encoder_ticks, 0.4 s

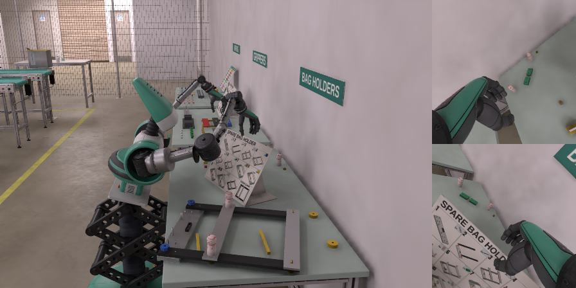R joints 122 18 -67 78 82 -87 27, 582 29 296, 0 0 -100, 83 57 0, 45, tips 15 17 124, 21 76 125, 4 76 125, -13 77 122, -28 79 109. L joints 141 83 -80 85 89 -98 1, 478 516 307, -1 1 -100, -100 0 1, 44, tips 15 -18 125, 21 -76 125, 4 -76 125, -13 -77 121, -28 -78 110. Torso joints 131. Base. Camera 272 -1842 821, 8 95 -30, 100 -8 0
3437,2256,1287,2937,2984,1054,2353,45,15,17,124,21,76,125,4,76,125,-13,77,122,-28,79,109,3647,2996,1140,3012,3057,936,2057,44,15,-18,125,21,-76,125,4,-76,125,-13,-77,121,-28,-78,110,131,0,0,2048

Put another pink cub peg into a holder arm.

3437,2256,1287,2937,2984,1054,2354,45,15,17,124,21,77,125,4,76,125,-13,76,122,-28,79,109,3647,2996,1140,3012,3057,936,2057,81,15,5,125,23,-100,126,6,-97,126,-11,-44,97,-24,-54,101,131,0,0,2048
